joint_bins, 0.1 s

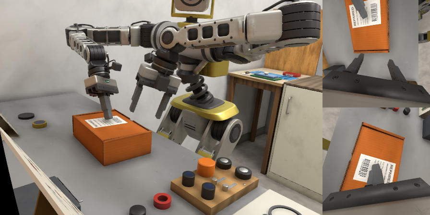R joints 86 38 -97 116 -95 51 -35, 395 -8 93, 10 52 -85, 90 31 30, 0. L joints 115 54 -113 133 -93 64 -37, 365 140 145, 24 -20 -95, -86 41 -31, 69. Torso joints 329. Base. Camera 850 695 391, -67 -68 -30, -73 69 5

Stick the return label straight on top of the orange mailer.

128 128 128 128 127 128 128 1 126 138 130 112 148 136 89 172 128 128 128 128
